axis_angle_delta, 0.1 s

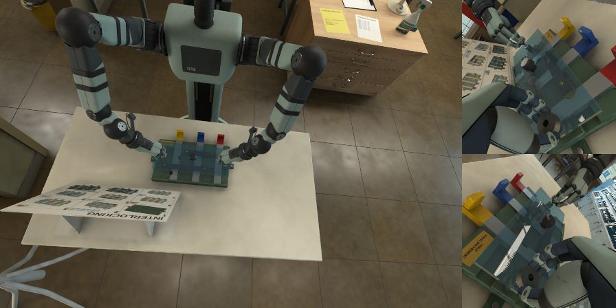R 429 -142 74, -2 3 -100, 16 99 2, 21, tips 12 21 104, 20 56 106, 5 54 105, -8 36 47. L 429 138 69, -3 -1 -100, -19 98 -1, 21, tips 13 -21 104, 21 -55 106, 5 -54 105, -8 -36 46. Base. Camera 786 62 923, -41 10 -91, -5 99 13

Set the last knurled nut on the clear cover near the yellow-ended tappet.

right position: 0.0 0.0 -0.5; rotation: -0.89 0.11 -0.45 0.1; gripper: 0.6; thumb: 0.2 1.6 -0.4; index: -0.2 -1.1 -0.3; middle: 0.0 -0.5 -0.2; ring: 0.0 0.0 0.0
left position: 0.0 0.0 -0.1; rotation: 0.83 0.53 0.17 0.1; gripper: 0.6; thumb: 0.3 -1.7 -0.5; index: -0.2 1.3 -0.4; middle: 0.0 0.5 -0.2; ring: 0.0 0.0 0.0
base: 0.0 0.0 0.0
